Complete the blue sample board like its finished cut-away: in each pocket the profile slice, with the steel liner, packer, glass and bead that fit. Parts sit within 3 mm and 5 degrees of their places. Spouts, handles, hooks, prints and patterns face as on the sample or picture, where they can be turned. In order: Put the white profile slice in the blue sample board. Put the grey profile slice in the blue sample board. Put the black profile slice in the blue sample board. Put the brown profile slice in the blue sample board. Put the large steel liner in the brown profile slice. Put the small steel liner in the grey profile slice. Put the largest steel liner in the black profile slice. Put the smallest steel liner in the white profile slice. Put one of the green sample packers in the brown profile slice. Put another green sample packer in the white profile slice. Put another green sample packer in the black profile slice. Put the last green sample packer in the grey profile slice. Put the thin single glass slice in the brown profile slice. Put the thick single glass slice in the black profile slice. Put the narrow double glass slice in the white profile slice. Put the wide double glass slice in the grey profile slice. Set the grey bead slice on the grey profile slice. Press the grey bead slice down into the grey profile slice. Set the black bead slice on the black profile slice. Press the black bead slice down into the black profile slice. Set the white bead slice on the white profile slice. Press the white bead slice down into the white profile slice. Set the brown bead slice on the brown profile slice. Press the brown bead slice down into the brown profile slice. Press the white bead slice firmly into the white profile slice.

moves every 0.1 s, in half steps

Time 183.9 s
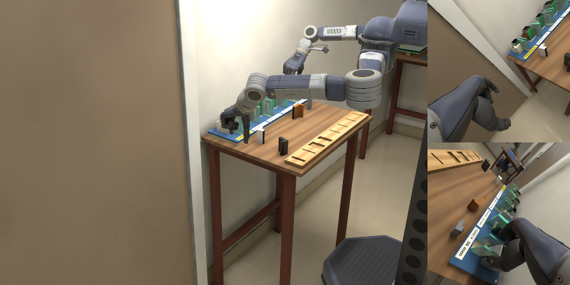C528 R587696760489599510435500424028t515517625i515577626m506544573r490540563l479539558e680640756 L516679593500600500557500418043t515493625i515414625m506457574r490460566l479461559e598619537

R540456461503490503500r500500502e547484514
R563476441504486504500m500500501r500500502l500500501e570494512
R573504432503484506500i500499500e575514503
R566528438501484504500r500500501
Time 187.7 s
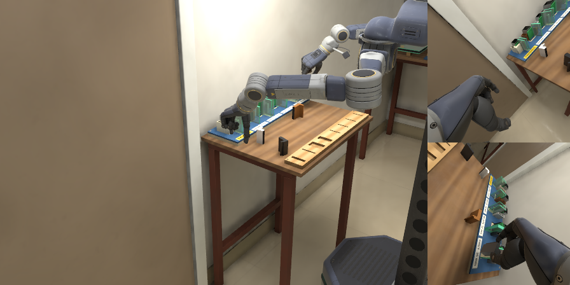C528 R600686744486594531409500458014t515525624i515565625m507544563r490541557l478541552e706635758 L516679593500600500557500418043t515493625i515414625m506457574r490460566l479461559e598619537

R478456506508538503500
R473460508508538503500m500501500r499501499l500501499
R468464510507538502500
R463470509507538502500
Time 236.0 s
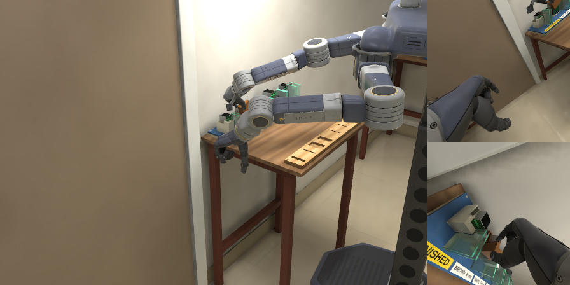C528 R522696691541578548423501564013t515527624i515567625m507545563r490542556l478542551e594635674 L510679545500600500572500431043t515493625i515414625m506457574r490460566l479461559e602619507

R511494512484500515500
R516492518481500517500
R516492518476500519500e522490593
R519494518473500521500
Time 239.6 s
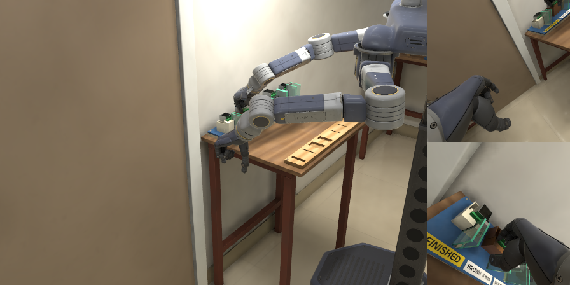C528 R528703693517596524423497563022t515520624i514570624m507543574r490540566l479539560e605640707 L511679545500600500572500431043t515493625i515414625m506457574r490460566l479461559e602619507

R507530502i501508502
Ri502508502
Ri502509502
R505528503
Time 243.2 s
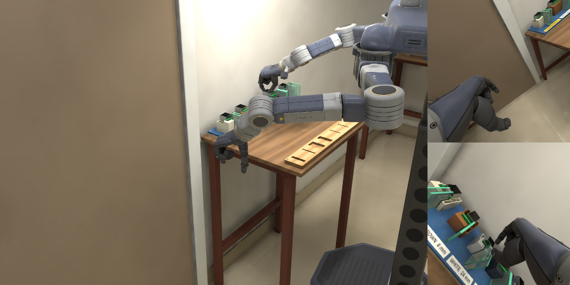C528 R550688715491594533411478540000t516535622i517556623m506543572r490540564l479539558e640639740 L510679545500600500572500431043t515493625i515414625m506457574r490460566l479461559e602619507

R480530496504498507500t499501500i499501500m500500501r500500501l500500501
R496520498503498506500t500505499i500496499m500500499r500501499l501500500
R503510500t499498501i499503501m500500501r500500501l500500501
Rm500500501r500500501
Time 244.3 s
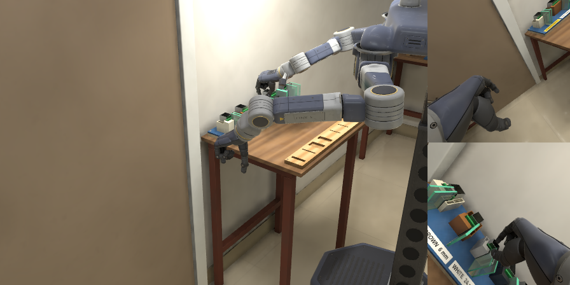C528 R548692714488593534411475538006t515532625i515562626m506543574r490540566l479539559e638642738 L510679545500600500572500431043t515493625i515414625m506457574r490460566l479461559e602619507

R503542503499500501500e503516495
R503544503
R501534501
R503522500
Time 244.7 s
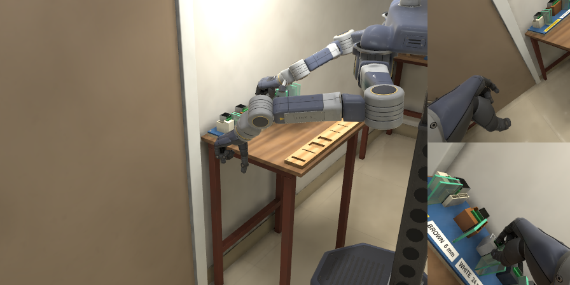C528 R548701715488593534411474539006t515532625i515562626m506543574r490540566l479539559e639646737 L510679545500600500572500431043t515493625i515414625m506457574r490460566l479461559e602619507

R503512500
R503510500
R504512499
R504512499
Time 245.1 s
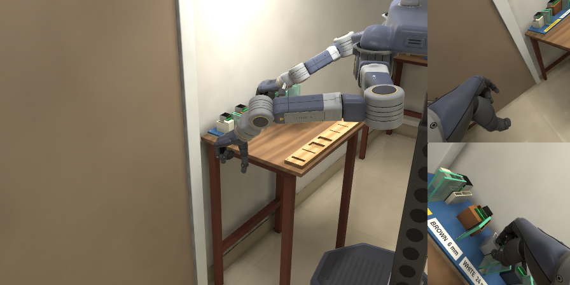C528 R548703715487593534411474538006t515532625i515562626m506543574r490540566l479539559e639647736 L510679545500600500572500431043t515493625i515414625m506457574r490460566l479461559e602619507

R506516500
R504516502
hold
hold
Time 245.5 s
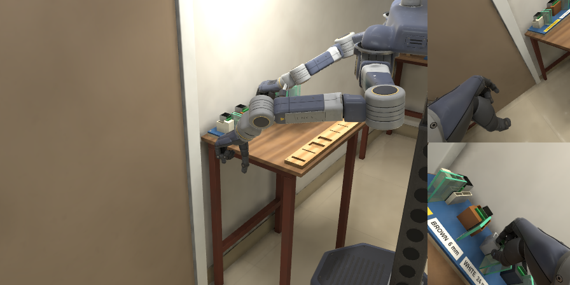C528 R548703714486593535412473538007t515532625i515563626m506544574r490540566l479539559e639648736 L511679545500600500572500431043t515493625i515414625m506457574r490460566l479461559e602619507

R503512503
R504502502i500499500
R504488502e496488504
R503468503e494476508
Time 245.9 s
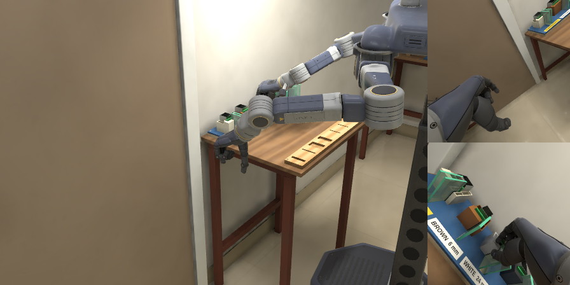C528 R548703715487593534411474539006t515532625i515562626m506544574r490540566l479539559e639647736 L510679545500600500572500431043t515493625i515414625m506457574r490460566l479461559e602619507

R503452500
R504462499
R504480499
hold
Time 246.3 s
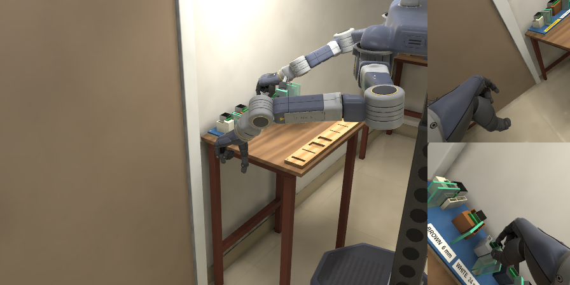C528 R548696714488593534411474539006t515531625i515562626m506543574r490540566l479539559e639643738 L511679545500600500572500431043t515493625i515414625m506457574r490460566l479461559e602619507

hold
hold
hold
hold
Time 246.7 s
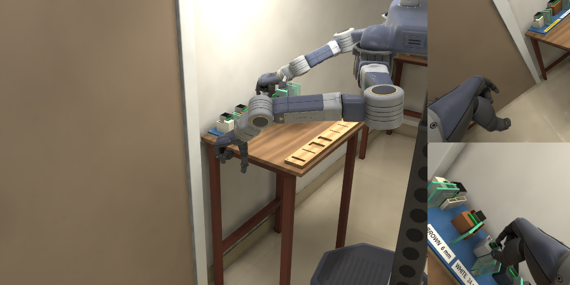C528 R548695715488593534411474539006t515531625i515562626m506543574r490540566l479539559e639643738 L510679545500600500572500431043t515493625i515414625m506457574r490460566l479461559e602619507

R504476502
R510454505t501496500i500504500
R536444513496498498500t501495500i500505500e531468523
R564448523493496498500t500495500e566466535
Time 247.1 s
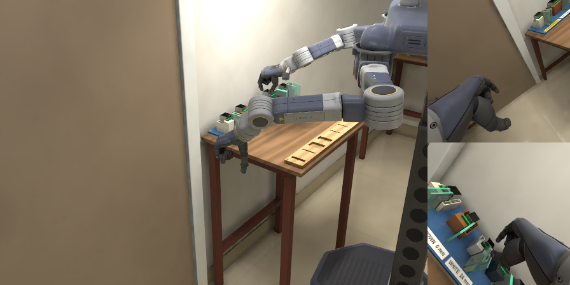C528 R553686716488594532411476538011t515528625i515566625m506543574r490540566l479539559e642639740 L510679545500600500572500431043t515493625i515414625m506457574r490460566l479461559e602619507

R586460530493496498500e590474535
R594474533492496497500e602480527
R594482533492496497500e611480519
R594488533493494495500
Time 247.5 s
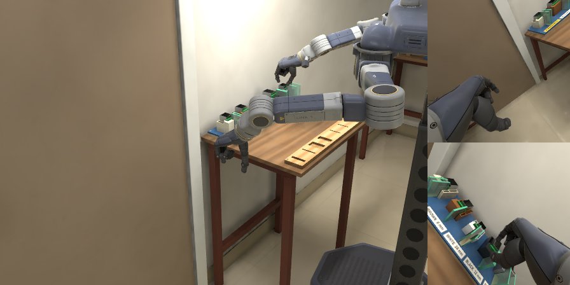C528 R573681723488596526409479536014t515526625i515567626m506543574r490540566l479539559e664634746 L511679545500600500572500431043t515493625i515414625m506457574r490460566l479461559e602619507

R594492533493494495500
R593494532492496497500
R579496528493498498500e604470482
R563498522495498497500e580468482
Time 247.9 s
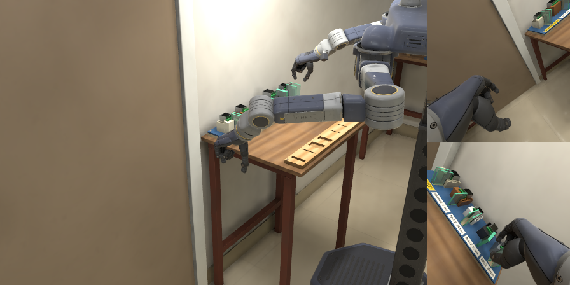C528 R591680729490597521408483534014t515526625i515567626m506543574r490540566l479539559e690629744 L511679545500600500572500431043t515493625i515414625m506457574r490460566l479461559e602619507

R543498515e553478484
R525498510499498499500e533486489
R512500505e516496494
hold
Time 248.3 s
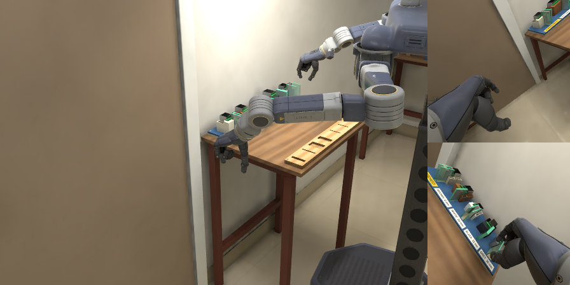C528 R596680731490597520407484533014t515526625i515567626m506543574r490540566l479539559e698626741 L510679545500600500572500431043t515493625i515414625m506457574r490460566l479461559e602619507

hold
hold
hold
hold
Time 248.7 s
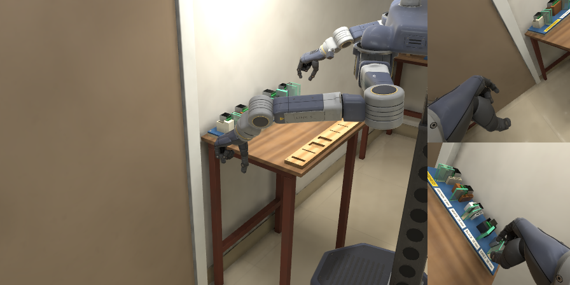C528 R596680731491597520407484533014t515526625i515567626m506543574r490540566l479539559e699626741 L511679545500600500572500431043t515493625i515414625m506457574r490460566l479461559e602619507

hold
hold
hold
hold
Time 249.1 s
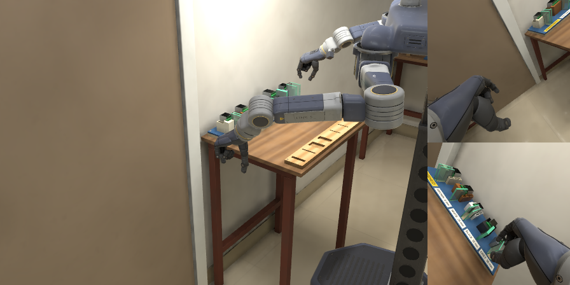C528 R596680731491597520407484533014t515526625i515567626m506543574r490540566l479539559e698626741 L511679545500600500572500431043t515493625i515414625m506457574r490460566l479461559e602619507

done
